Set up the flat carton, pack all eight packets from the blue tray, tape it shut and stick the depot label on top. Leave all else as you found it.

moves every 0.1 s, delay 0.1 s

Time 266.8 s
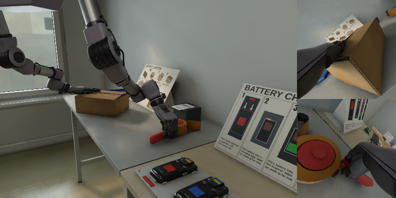C515 R525601472500600500571500430016t515529624i522560626m505560624r488560622l469559609e464510434 L401594578543589517418546467031t551395574i531354592m505345600r480355597l456378585e341519499

R501500500 Li500501503m500502503
Li499503506m500503504r500502502
Lt499500499i499503507
R500495500 Lt498500499l500501501
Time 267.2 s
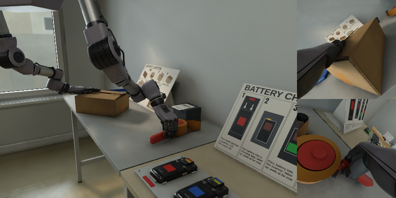C515 R525601472500600500571500430016t515529624i522560626m505560625r488560622l469559609e464510434 L401594578543589517418546467031t552395574i531353591m505345600r480354596l456378585e341519499

R500485500 Lt499500500i500502503r500502502
R501473499 Li499505506
R501463499 Lm500503503r500502502
R501454500l499499500 Li499505506m500503503r500502503
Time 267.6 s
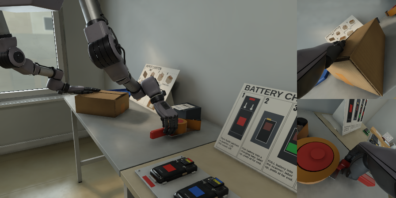C515 R525595472500600499571500430016t515529624i522560626m505560624r488559622l470559609e465508431 L401594578543588517418547467029t550394574i531354594m505346601r480356597l456378585e341519499

R501448500501500500500m500493498r500496498l499499500 Lm500503503
R501443500l499499500 Li499504505r500501502
R501441500r500496499l499499500 Lr500501501
R500453501r500498499l500498500
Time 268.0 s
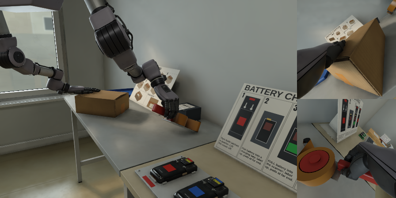C515 R525575472500600500571500430016t515529624i522560626m505560624r488559621l470558609e476497420 L401594578543589517418547467027t550394574i530356596m505347602r480356599l456378586e341519499

R500473501 Lt501501500
Li500503503r500500499
Rt505533486m500492497r500499500l500498500 Lt501501501
Lm500501501
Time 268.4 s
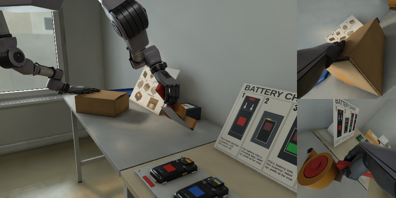C515 R525563472500600500571500430016t514529624i522560626m505561625r488558621l470556609e487485416 L401594578543588517418547467027t550395574i530357597m505348603r480356599l456378586e341519499

Lt500500501r500499500
Lt499499500r500499500
Rt506533486r501492497l501495498 Lm500501501
Rr501488494l502489496
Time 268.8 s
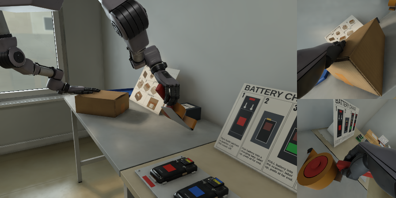C515 R525563472500600499571500430016t514529624i522560626m505561625r488558621l470555609e487485416 L401594578543589517418546467028t550395575i530357597m505347602r480355597l456378586e341519499

Rt506533486l502489496 Lt501501500
Rr501492496l502489495
Rr500496498l502490494 Lt503501500i499504504
Rl502490494 Lm500501502
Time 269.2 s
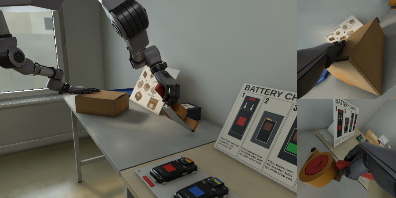C515 R525563472500600500571500430016t516529624i522560626m505560624r489553619l473544605e487485416 L401594578543589517418546467028t550395575i530357597m505347602r480355598l456378586e341519499

R500499499t503534486r500498499l502490494
Rm500494498l502490493
Rt502534485r500499499 Lm500500501
Lt502501499
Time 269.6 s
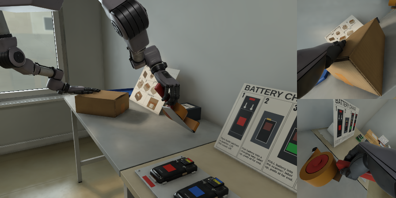C515 R525563472500600500571500430016t517528624i522560626m505559624r489552619l473539603e487485416 L401594578543589517418546467028t552395575i530357597m505347602r480355598l456378586e341519499

Lt503501499i499504505
hold
Lt500500501m500501501
R500497501501499499500 Lt499500501m500500499
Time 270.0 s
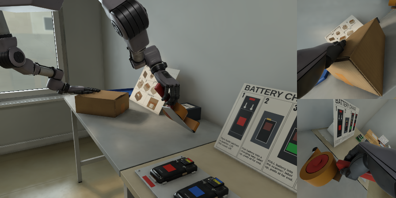C515 R525563472500600500571500430016t517529624i522560626m505559624r489553619l474539602e487484416 L401594578543589517418546467028t553395574i530357597m505347603r480355598l456378586e341519499

R497482506500493498500 L499505498i499503503
R495465513499485497500 L499507499t500501500
R493459522500478495500 L499509499t500501500m500499498
R492464529501473494500 L498509498t499500500m500499498
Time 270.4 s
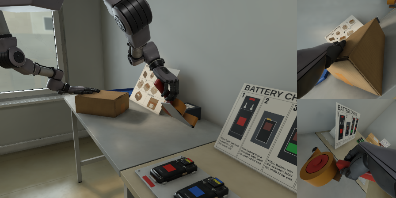C515 R524557475502600499578498437016t517529624i522560626m505559624r489553619l474539602e491479415 L401594578543589517418546467027t552395574i530358598m505348604r480355598l456378586e341519499

R492470534502471493500 L498508498i500502502m500500498
R496473538503470491500 Lm500499497
R498476540505470491500 Lt499499500m500499497
R499479542506471491500 Lt498499500m500499497
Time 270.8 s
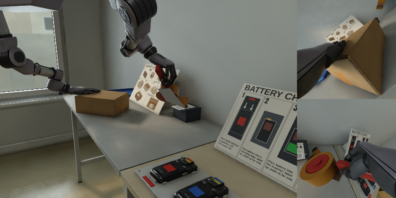C515 R522543488512599503596490473016t517529624i522560626m505559624r489553619l474539602e492477414 L401595578544588517418547467028t551395574i530357597m505347603r480355597l456378585e340519500

R500481543506470490500 Lm500498496
R499485544506471489500 Lm500498496r500501500
R500488543505471489500 Lm500497494
R499490544505471488500 Lm500496493
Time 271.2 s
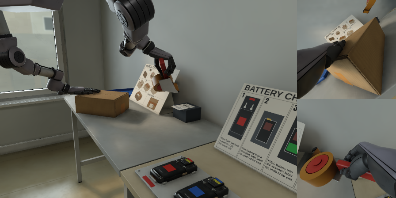C515 R522536506521597516597477512016t517528624i522560626m505559624r489553619l474539602e491479414 L401595578543588517418547467028t550394574i530357597m505346602r480355597l456378585e341519500

R498492542504471488500 Lm500496493r500501501
R495495540503471488500
R494497537502471488500 Lm500499498
R493500536501471488500 Lm500500499
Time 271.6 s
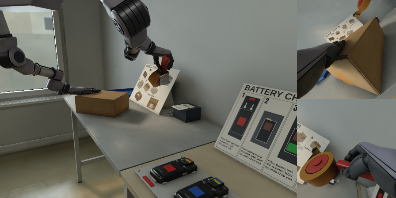C515 R521532523528592529579461547016t517528624i522560626m505559624r489553618l474539602e488484416 L401595578543589517418546467029t550394574i530357596m505344599r480355596l456378585e341519500

R492503533500471488500
R490506530500471488500 Lm500501501r500501502
R489509527499471488500 Li499503504m500501500
R489513524498472489500 Lt499500501
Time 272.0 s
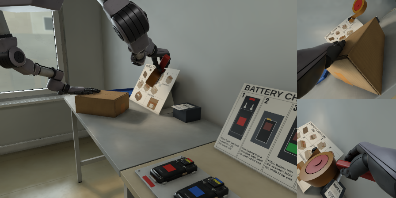C515 R518533537530587540545450574016t517528624i522560626m505559624r489553618l474539602e488488420 L401595578543589517418546467028t550394574i530357596m505346601r480355597l456378585e341519500

R490514520498473490500
R491516515497474491500e499510513
R491516513497473490500 Lt499500501m500500499
R489515514500472490500 Lm500500498
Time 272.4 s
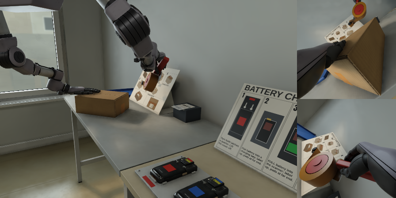C515 R514539545528584547506450586016t517528624i522560626m505559624r489553618l474539602e488491425 L401595578543588517418547467028t551395575i530357597m505346602r480355597l456378585e340519500

R490514511501472489500 Lt500501500m500500498
R489515508501471489500 Lt500501500m500500498
R488515505502471489500 Lt501501500i500502502m500499497r500501501
R487515502502471490500 L498508498t499499500m500498496
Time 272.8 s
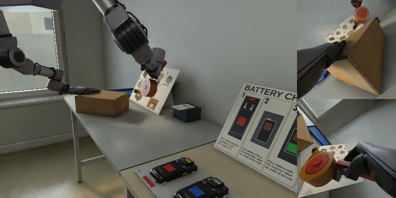C515 R509545550521580557464453580016t517528624i522560626m505559624r489553618l474539602e486497432 L401595578543588517418547467028t550395575i530357598m505347602r480355598l456378585e341519500

R487514500503472490500 Lm500497494
R487514498503471490500 Lt498499500m500497493
R487512497505472490500 Lt499500500m500497494
R488510497506472490500 Lt500501500m500498496r500502502
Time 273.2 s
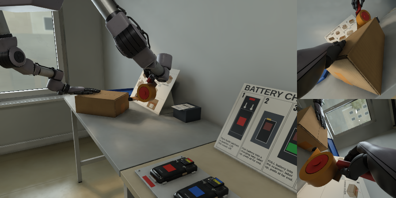C515 R503551551508574566428459556016t517528624i522560626m505559624r489553618l474539602e486500440 L401595578543589517418546467029t551395574i530357597m505344600r480355597l456378585e341519500

R492507497505479493500 Lm500502503
R497502499502490497500 Lm500502504
R499500499 Lt501500500m500503505
Lt502500500m500502503
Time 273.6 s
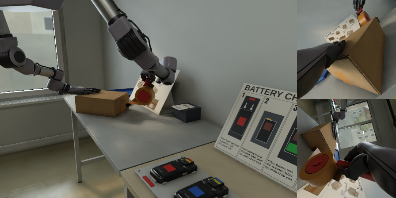C515 R499554551496569572411465529016t517528624i522560626m505559624r489553618l474539602e486502448 L401595578543589517418546467029t550395574i530357597m505345599r480355597l456378585e341519500

Lt501500500
R491500503500500501500 Li499503503
R476501510500500502500
R470501512500500503500
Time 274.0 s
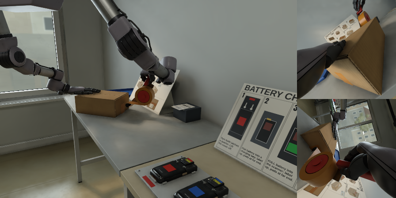C515 R498554551496570572411465530016t517528624i522560626m505559624r489553618l474539602e486503448 L401595578543589517418546467028t551395574i530357597m505346601r480355597l456378585e340519500

R476500509 Lr500502503
R486499504 Li499503504m500502502
Lt500500501
Ri499485493m500497499
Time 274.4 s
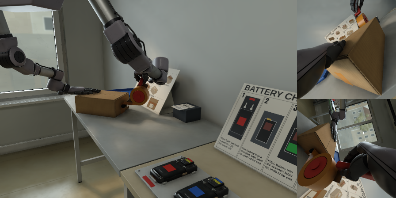C515 R489555555496570571412464530016t515525624i521556625m505557623r489552618l474539602e481506448 L401595578543589517418546467028t551395574i530357597m505346601r480355597l456378585e340519500

Lr500503503l500500501
Lt499501500
Lr500503502
R497494500t505538485i499486494 Lt500501500r500502502
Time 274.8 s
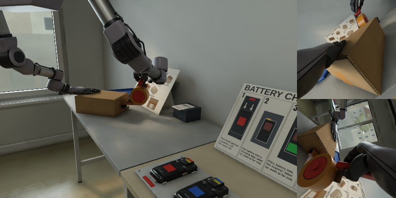C515 R489555555496570571411465530016t515524624i521555625m505557623r489552618l474539602e481506448 L401595578543588517418547467028t552395575i530357597m505346602r480355598l456378585e340519500

R497485500501500502500 Lt501500501m500501502
R497479500 Lt502500501r500502502l501503503
R497477500500500502500 Li499502502r500502502l500500499
R496477500500500502500 Lt499500500m500502502l500502502
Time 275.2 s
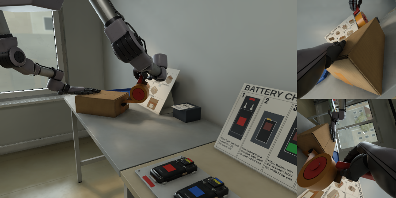C515 R488550555497570571411465530016t515524624i521555625m505557623r489552618l474539602e483504446 L401595578543588517418547467028t552395575i530357597m505346602r480355597l456378586e340519500

R496476500501499501500 Lt499500500m500503503l500499499
R497476500501499501500 Lt500501500m500502502
R496477501 Lt500500499m500501501
R491479503500500500500 Lt499500500r500502503
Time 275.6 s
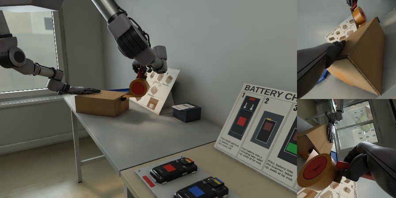C515 R487541555498571571410468530016t515525624i521556625m505557623r489552618l474539602e487500443 L401595578543588517418547467028t551395575i530357597m505347602r480356597l456378585e340519500

R482483505499500497500 Lt499499500
R484488505498500496500
R490494502499500498500 Lm500502502
R498497500 Lt500501500r500502502
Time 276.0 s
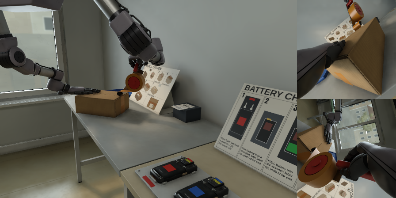C515 R482535557501572570409472531016t517527624i521558625m505558624r489552618l474538602e489498442 L401595578543589517418546467028t550394574i530357597m505346601r480355597l456377585e341519500

Lt501501500
hold
R502502499 Lt501500501m500502502
R504506498500501500500 Lt500500501
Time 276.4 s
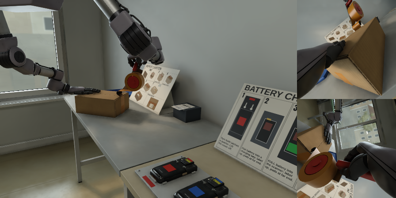C515 R481534557502572570409472531016t517527624i521558625m505558624r489552618l474538602e489498442 L401595579543589517418546467028t550394574i530357597m505346601r480355597l456377585e341519500

R505509497500502500500 Lt499500501i499503503
R503509498 Lt500501500
R502508499 Lt502501500m500502503
R502508499 Lt501500500r501502502
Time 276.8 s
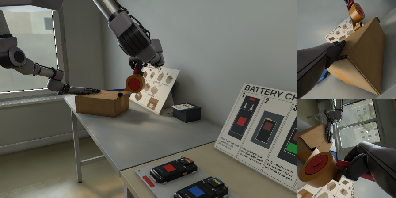C515 R483537557503572570410472532016t517527624i521559626m505558624r489552618l474538601e488499442 L401595578543589517418546467028t550395575i530357597m505347601r480355597l456377585e341519500

R496507500 Lt500499500i499503504
R486504504r500498499
R477501507r500496498 Lt501501500i499503504m500502502
R475500508499500498500r500494497l501496497 Lt502502500
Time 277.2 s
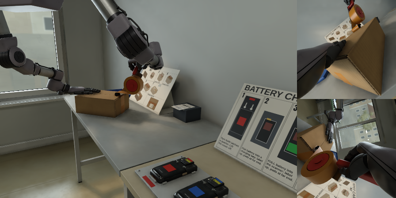C515 R481540557502572570410471532016t518528624i522560626m505558624r489552618l474536600e485502443 L401595578543588517418547467028t552395574i530357597m505346602r480355597l456377585e340519500

R475500508 Lt500501500r501502503
R475500508 Li499503503m500502502
R474500507499500498500i498481492r500497498
R475499507 Lt501500500
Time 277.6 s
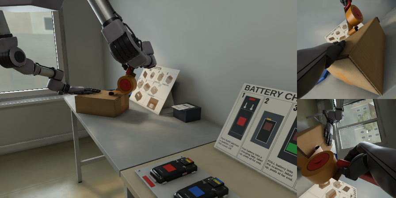C515 R471540561503572570410472533016t519528624i522560626m505558624r489549617l474535600e479506445 L401595579543589517418547467028t550395574i530357597m505347602r480355598l456377585e340519500

R481500505 Lt500500501r500502501
R490500502 Lt499500501
Lt498499500r501502502
Lr501503503
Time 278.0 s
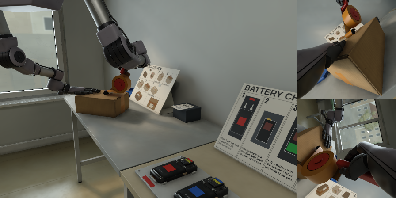C515 R463539563503572569410473533016t519528624i522560626m505558624r489550617l474535600e474510447 L401595578543589517418546467028t551395575i530357597m505347602r480355597l456377585e341519500

L498507497r500502502
L494498493499500503500t500500501r501503503
L487483485499500505500r501503504
R500500499 L478477475498501506500t503501500r501503504
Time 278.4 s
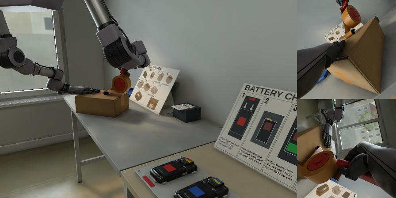C515 R463539563503572569410473533016t519528624i522560626m505558624r489550617l474535600e474510447 L400594577541590517417545466026t550394575i530358598m505347603r480357598l456377585e340519499

L471481468497501508500t501500500i500499499m500500499r500499499
L466490464496500509500t501500500i500498497m500499499r500497497
L465494462496500510500t502501500i500497497m500498498
L472504470497500508500t503501500
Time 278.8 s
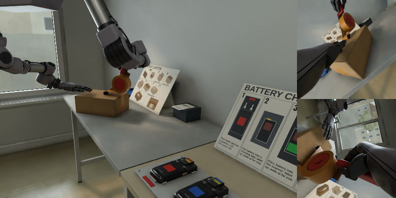C515 R463539563503572569409473533016t519528624i522560626m505558624r489550617l474535600e474510447 L387587563532594513413534465027t553395575i530358598m505347602r480356598l456377585e337519481

L483517482498500505500t502501500
R494500503 L493520493t502501500
R484501506 L498511498
R476501508 Li500501501m500503503
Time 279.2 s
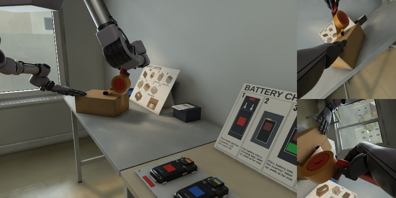C515 R462539564503572569410473533016t519528624i522560626m505558624r489549617l474535600e474510447 L381592557527596511411529465032t555396575i531355595m505344599r480354596l456377585e333518474

R474501508 Lm500503504r500502502
R475501508 Lm500504505r500502503
R475502508 Li500503504r500503503
R475501509 Lm500505506
